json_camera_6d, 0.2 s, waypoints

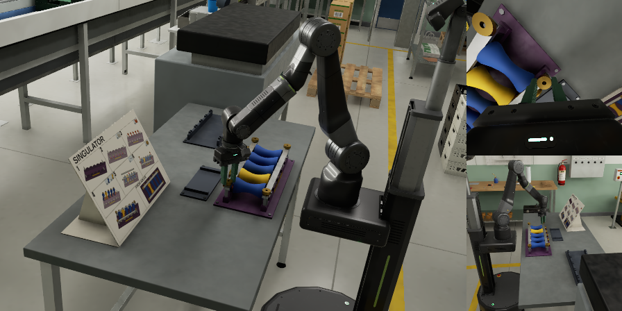R -17 83 1685, -10 89 44, -81 19 -56, 28. Base. Camera 916, 9 -89 -44
{"arm": {"position": [-0.017, 0.083, 1.685], "rotation": [0.581, 0.409, -0.703, -0.808, 0.189, -0.558], "gripper": 0.028}, "base": [0.000, 0.000, 0.000]}

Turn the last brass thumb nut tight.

{"arm": {"position": [-0.016, 0.083, 1.685], "rotation": [0.151, 0.447, -0.881, -0.985, -0.011, -0.175], "gripper": 0.000}, "base": [0.000, 0.000, 0.000]}
